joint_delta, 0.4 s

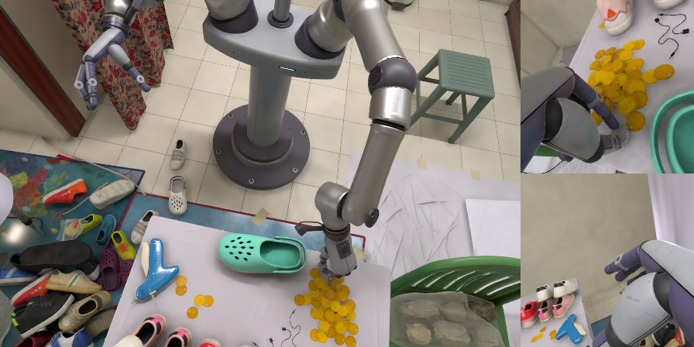R joints 5 19 141 -9 -51 38, 531 -246 955, 57 60 -56, 81 -54 24, 106, tips 16 -12 136, 28 115 137, 6 116 138, -18 116 134. L joints 14 66 56 115 -35 -106, 687 364 671, -1 -5 -100, -72 -69 4, 0, tips 17 -39 137, 23 -63 138, 5 -36 95, -11 -28 81. Camera 904 178 1571, -42 -8 -90, -31 95 7

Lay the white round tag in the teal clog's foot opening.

L492465516524485476500t501487496i499510496m500502494r500502492
